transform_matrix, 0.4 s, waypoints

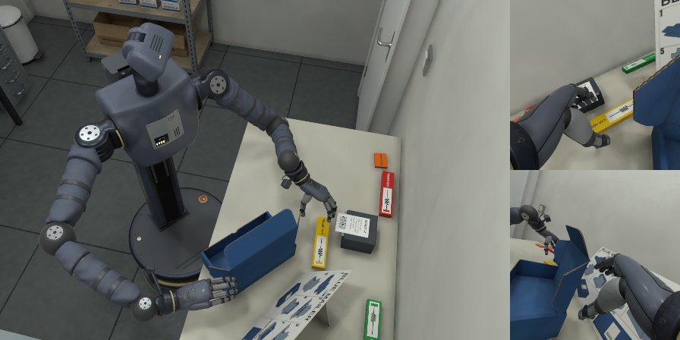R 642 -157 199, 6 66 -75, 44 66 61, 90, tips 15 -5 125, 21 99 126, 4 100 126, -12 100 121, -28 100 105. L 611 271 116, 33 -21 -92, -80 -57 -16, 75, tips 15 -1 125, 21 -92 125, 4 -92 125, -13 -92 121, -27 -90 109. Base. Camera 1076 -374 1437, -46 37 -81, 61 79 1
right matrix: -0.894 0.444 0.057 0.642 0.368 0.656 0.658 -0.157 0.255 0.609 -0.751 0.199; gripper: 0.090; thumb: 0.015 -0.005 0.125; index: 0.021 0.099 0.126; middle: 0.004 0.100 0.126; ring: -0.012 0.100 0.121; little: -0.028 0.100 0.105
left matrix: 0.495 -0.805 0.329 0.611 -0.793 -0.573 -0.207 0.271 0.355 -0.158 -0.921 0.116; gripper: 0.075; thumb: 0.015 -0.001 0.125; index: 0.021 -0.092 0.125; middle: 0.004 -0.092 0.125; ring: -0.013 -0.092 0.121; little: -0.027 -0.090 0.109
base: 0.000 0.000 0.000

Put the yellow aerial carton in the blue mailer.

right matrix: -0.894 0.445 0.056 0.642 0.368 0.656 0.659 -0.157 0.256 0.610 -0.750 0.199; index: 0.022 0.099 0.125; ring: -0.012 0.099 0.122
left matrix: 0.587 -0.759 0.281 0.601 -0.748 -0.642 -0.172 0.284 0.310 -0.109 -0.944 0.117; thumb: 0.015 -0.002 0.124; ring: -0.013 -0.093 0.121; little: -0.028 -0.094 0.107
